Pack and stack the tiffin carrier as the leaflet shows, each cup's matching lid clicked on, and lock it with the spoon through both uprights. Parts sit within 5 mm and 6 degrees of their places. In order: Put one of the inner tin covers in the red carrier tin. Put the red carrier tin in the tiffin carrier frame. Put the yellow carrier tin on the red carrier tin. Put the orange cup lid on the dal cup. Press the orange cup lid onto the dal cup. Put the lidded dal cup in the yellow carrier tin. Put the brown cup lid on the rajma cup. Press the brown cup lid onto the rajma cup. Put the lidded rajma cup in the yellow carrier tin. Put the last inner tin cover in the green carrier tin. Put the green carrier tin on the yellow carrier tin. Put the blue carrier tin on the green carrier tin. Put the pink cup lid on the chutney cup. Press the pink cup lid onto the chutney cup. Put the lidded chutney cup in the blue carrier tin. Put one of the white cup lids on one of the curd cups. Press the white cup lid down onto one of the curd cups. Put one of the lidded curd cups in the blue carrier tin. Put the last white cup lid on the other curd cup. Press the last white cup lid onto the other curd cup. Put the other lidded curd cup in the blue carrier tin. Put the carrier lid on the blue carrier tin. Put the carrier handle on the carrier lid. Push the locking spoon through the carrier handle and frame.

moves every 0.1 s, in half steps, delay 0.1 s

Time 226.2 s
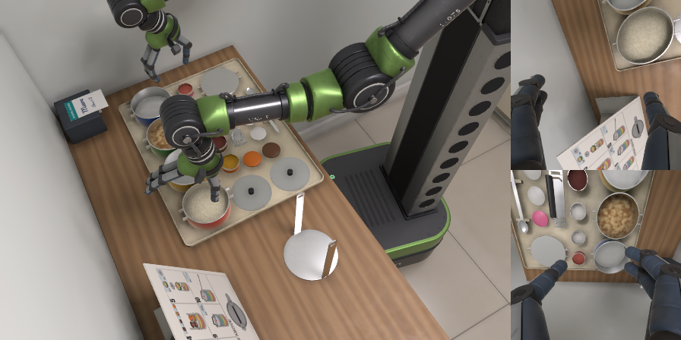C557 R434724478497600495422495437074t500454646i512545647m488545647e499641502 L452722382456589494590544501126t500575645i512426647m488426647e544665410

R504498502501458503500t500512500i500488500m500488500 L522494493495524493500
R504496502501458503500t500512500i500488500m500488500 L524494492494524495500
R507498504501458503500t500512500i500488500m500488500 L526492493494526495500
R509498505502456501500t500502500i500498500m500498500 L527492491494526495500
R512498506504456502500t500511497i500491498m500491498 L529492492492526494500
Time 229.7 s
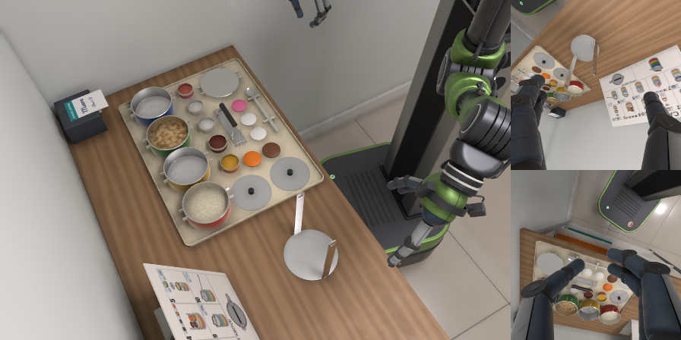C557 R526711508500600500580500440029t500476645i512523647m488523647e596682557 L556692347458591509480500402126t500575645i512426647m488426647e604687430

hold
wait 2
L503498504
R502500501
hold
hold
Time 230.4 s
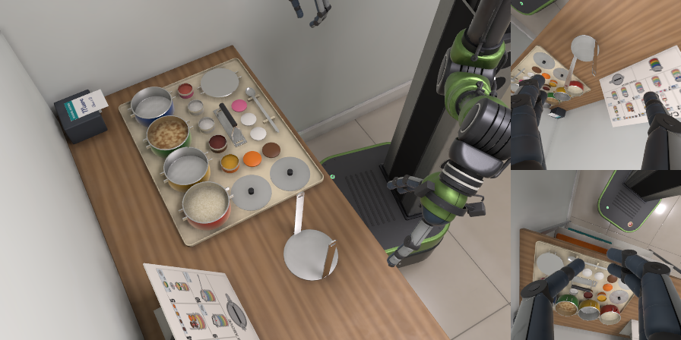C557 R526711508501600500580500440029t500476645i512523647m488523647e596682557 L556692348459591509480500402126t500575645i512426647m488426647e604687430

B500499501
B502496510
B506489525
B510482542
B513476555
B516473564
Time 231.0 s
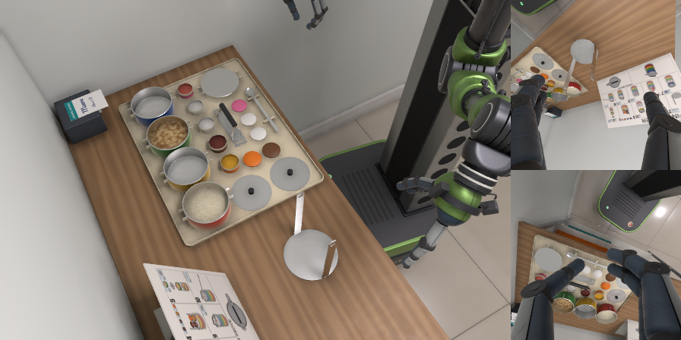C557 R523710505500600500584500445029t500476645i512523647m488523647e588681559 L563693347458590506486500401126t500575645i512426647m488426647e604687434

B517471569
R499500502 B517471569
B516472565
B514476556
B510482543
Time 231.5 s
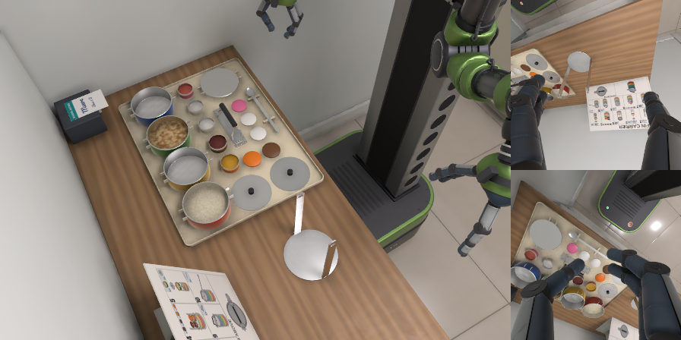C557 R506711496501600500594499467029t500476645i512523647m488523647e558681564 L584692353458591495511500401126t500575645i512426647m488426647e604687446

B506489527
L507500499 B503496511
hold
hold
hold
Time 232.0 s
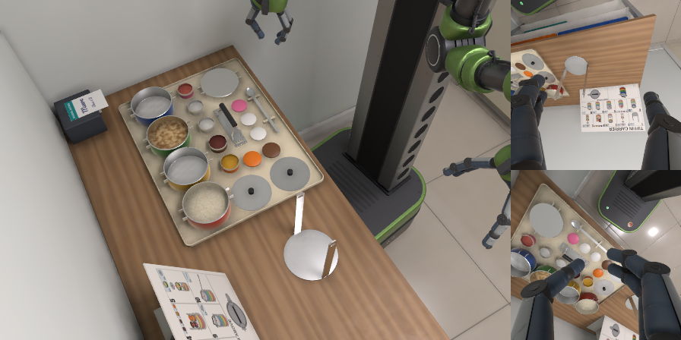C557 R501711491501600500597499476029t500476645i512523647m488523647e547681563 L591692355458591492520500402126t500575645i512426647m488426647e603687450

hold
hold
hold
R499508502e500508500 L499506502e500508500
R502518501e500520500 L502520501e500520500
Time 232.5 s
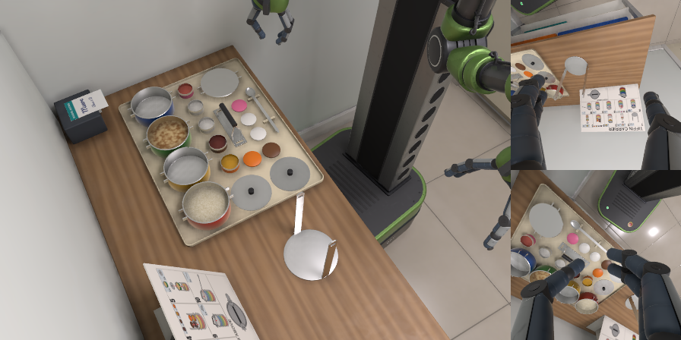C557 R501711491501600500597499476029t500476645i512523647m488523647e547682563 L591692355459591492519500402126t500575645i512426647m488426647e603687450

R502534501e500536500 L502536501e500536500
R502548501e500546500 L502548501e499546502
R502560501e501550503 L501560503e499550506
R501562503e501550503 L501560503e499552506
R501558503e501550503 L501556503e500552504
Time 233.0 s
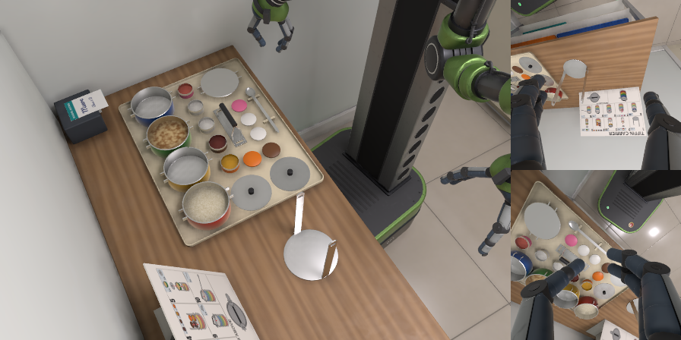C557 R502719491501600500597500476029t500476645i512523647m488523647e547689564 L591700355458591492519500402126t500575645i512426647m488426647e603694450

R501552503e500552500 L501550503e500552500
R501554503e500552500 L502552501e500552500
R502552501e500552500 L502554501e500552500
R500552500e500552500 L500552500e500552500
R500550500e500552500 L499550502e500552500
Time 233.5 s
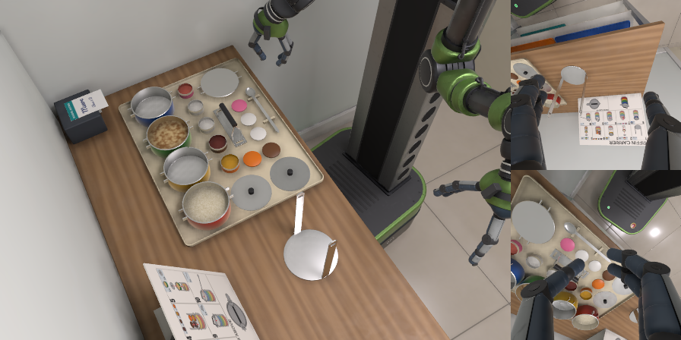C557 R502731491501600500597500476029t500476645i512523647m488523647e547700564 L592713355458591492519500402126t500575645i512426647m488426647e603706451

R499548502e501552498 L499546502e501552498
R501550503e500552500 L501550503e500552500
R501550503e500552500 L502550501e500552500
R502550501e500552500 L502550501e500552500
R500546500e499552497 L500544500e500552496
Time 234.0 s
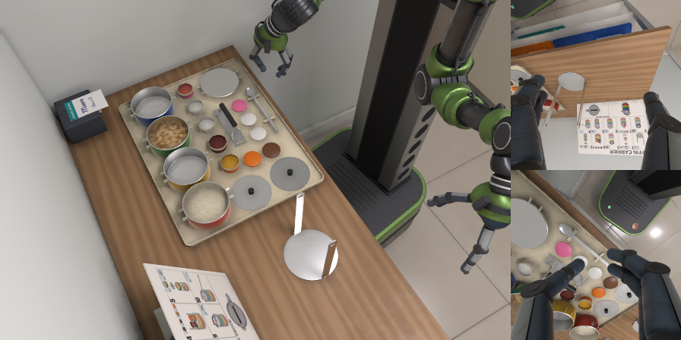C557 R502743491501600500597500476029t500476645i512523647m488523647e547711564 L591724355458591492519500402126t500575645i512426647m488426647e603717451

R500536500e498552495 L499536502e502550492
R499522502e500536496 L499522502e501534494
hold
L502500501
hold
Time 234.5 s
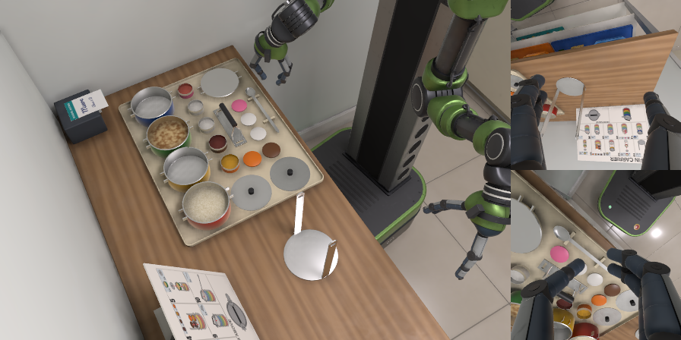C557 R501750491501600500597500476029t500476645i512523647m488523647e547720563 L591731355459591492519500402126t500575645i512426647m488426647e603726450

hold
R502500501
hold
R498504483
R492508458500502500500
R487514426500506500500
R481520401500508500500
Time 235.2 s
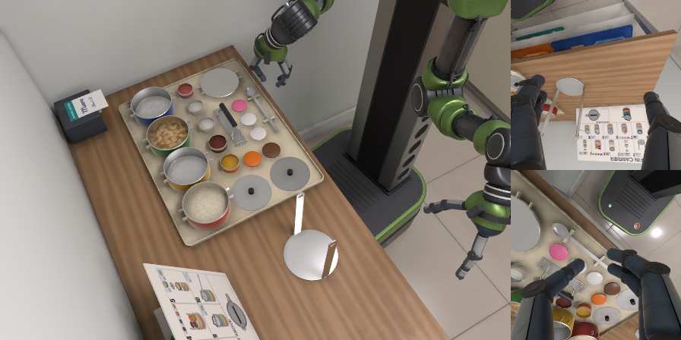C557 R501750488500600500597500475029t500476645i512523647m488523647e546721561 L591731355458591492519500402126t500575645i512426647m488426647e603726450

R479524383500508500500
R478524381500508500500
R478524381500510500500
R478524381497510501500
R478524381497510501500
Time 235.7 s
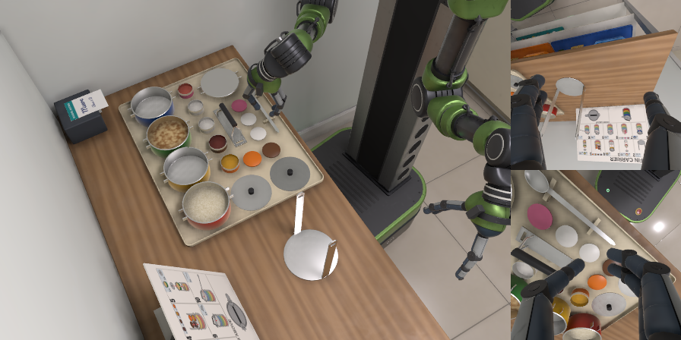C557 R495756461501600501595500468029t500476645i512523647m488523647e535726532 L591731355459591492519500402126t500575645i512426647m488426647e603726450

R478524381497510501500
R478522381500510500500
R478522381500510500500
R478520381497510501500
R477520383497510501500
